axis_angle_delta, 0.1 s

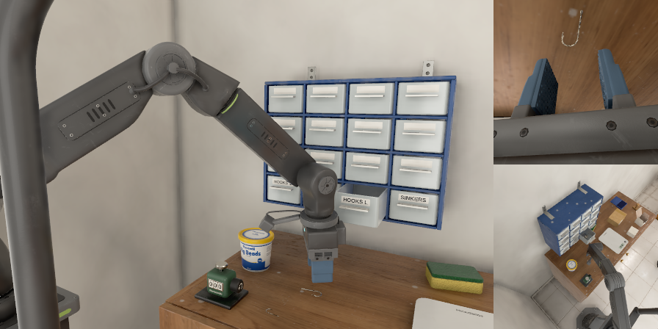R 453 -320 59, 16 0 -99, 87 48 14, 45. Camera -185 -529 379, 85 50 -17, 51 -86 0

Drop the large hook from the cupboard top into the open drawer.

position: -0.1 0.6 -1.6; rotation: 0.09 0.47 -0.88 9.7; gripper: 4.1
